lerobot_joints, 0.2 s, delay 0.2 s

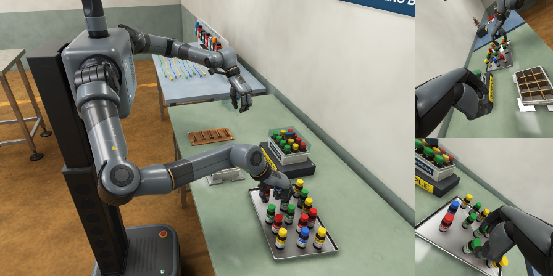R joints 11 59 -27 105 36 -53 37, 582 -347 119, 0 1 -100, 100 1 0, 44, tips 16 17 123, 26 77 124, 6 77 125, -13 40 67. L joints 45 59 -49 118 68 -57 7, 550 80 232, 0 -1 -100, -57 82 -1, 21, tips 17 -29 123, 25 -66 124, 6 -65 125, -13 -40 66. Torso joints 807. Base. Camera 298 -980 797, 9 83 -56, 99 -11 -1
{"right_j1.pos": 10.6, "right_j2.pos": 59.5, "right_j3.pos": -27.3, "right_j4.pos": 104.8, "right_j5.pos": 35.8, "right_j6.pos": -52.7, "right_j7.pos": 37.4, "right_grip.pos": 46, "right_thumb_x.pos": 16.5, "right_thumb_y.pos": 16.9, "right_thumb_z.pos": 123.4, "right_index_x.pos": 26.3, "right_index_y.pos": 76.9, "right_index_z.pos": 124.4, "right_middle_x.pos": 5.6, "right_middle_y.pos": 77.3, "right_middle_z.pos": 124.5, "right_ring_x.pos": -13.1, "right_ring_y.pos": 40.3, "right_ring_z.pos": 66.7, "left_j1.pos": 44.7, "left_j2.pos": 58.7, "left_j3.pos": -49.3, "left_j4.pos": 117.6, "left_j5.pos": 67.8, "left_j6.pos": -57.3, "left_j7.pos": 7.0, "left_grip.pos": 21, "left_thumb_x.pos": 16.6, "left_thumb_y.pos": -28.6, "left_thumb_z.pos": 123.3, "left_index_x.pos": 25.2, "left_index_y.pos": -65.9, "left_index_z.pos": 124.3, "left_middle_x.pos": 5.6, "left_middle_y.pos": -65.4, "left_middle_z.pos": 124.6, "left_ring_x.pos": -13.1, "left_ring_y.pos": -40.3, "left_ring_z.pos": 66.5, "t1.pos": 806.5, "forward.pos": 0.0, "left.pos": 0.0, "turn_left.pos": 0.0}

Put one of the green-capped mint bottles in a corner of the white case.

{"right_j1.pos": 10.3, "right_j2.pos": 57.9, "right_j3.pos": -28.3, "right_j4.pos": 101.9, "right_j5.pos": 34.7, "right_j6.pos": -50.2, "right_j7.pos": 36.6, "right_grip.pos": 31, "right_thumb_x.pos": 16.5, "right_thumb_y.pos": 24.2, "right_thumb_z.pos": 123.4, "right_index_x.pos": 26.0, "right_index_y.pos": 70.0, "right_index_z.pos": 124.4, "right_middle_x.pos": 5.6, "right_middle_y.pos": 68.6, "right_middle_z.pos": 124.5, "right_ring_x.pos": -13.1, "right_ring_y.pos": 40.3, "right_ring_z.pos": 66.8, "left_j1.pos": 44.6, "left_j2.pos": 58.7, "left_j3.pos": -49.3, "left_j4.pos": 117.6, "left_j5.pos": 67.8, "left_j6.pos": -57.3, "left_j7.pos": 7.0, "left_grip.pos": 22, "left_thumb_x.pos": 16.7, "left_thumb_y.pos": -28.9, "left_thumb_z.pos": 123.4, "left_index_x.pos": 25.4, "left_index_y.pos": -65.8, "left_index_z.pos": 124.3, "left_middle_x.pos": 5.6, "left_middle_y.pos": -65.4, "left_middle_z.pos": 124.6, "left_ring_x.pos": -13.3, "left_ring_y.pos": -40.4, "left_ring_z.pos": 65.9, "t1.pos": 806.5, "forward.pos": 0.0, "left.pos": 0.0, "turn_left.pos": 0.0}
